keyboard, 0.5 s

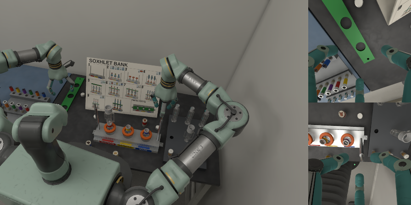R 111 728 626, 0 100 0, 81 0 -59, 45, tips 0 -31 146, 27 15 146, -26 15 146. L -407 859 837, 0 100 0, 99 0 -13, 87, tips 0 52 146, 45 -26 146, -45 -26 146. Base. Camera 1008, 8 74 67, 99 -10 0

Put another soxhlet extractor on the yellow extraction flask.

R> d102 f52 w2 q9
